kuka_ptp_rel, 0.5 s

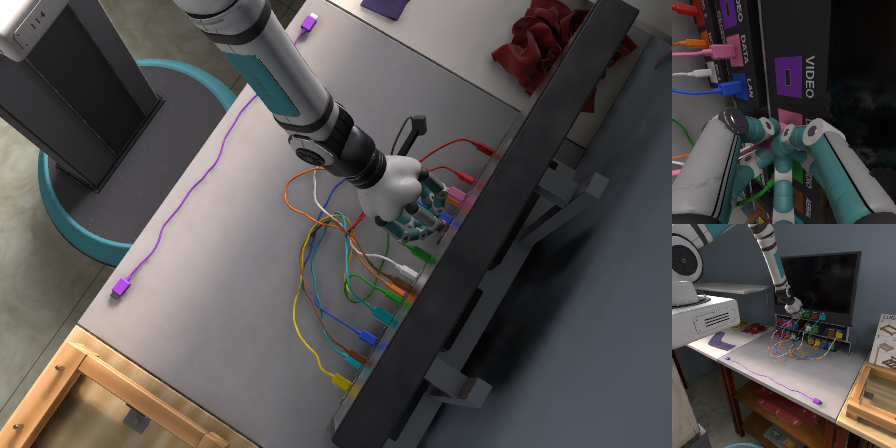R joints -2 51 104 -9 -23 67, 752 40 236, 73 8 -67, 42 -84 35, 8, tips 0 -19 145, -1 -5 135, 5 4 140, -6 7 141, -17 1 143. Torso joints 875. Base. Camera 748 -245 1274, -11 19 -98, 85 53 1

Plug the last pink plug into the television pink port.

PTP_REL {A1 0.55, A2 0.24, A3 -0.38, A4 -3.01, A5 -0.22, A6 3.68}
GRIP(0.0)
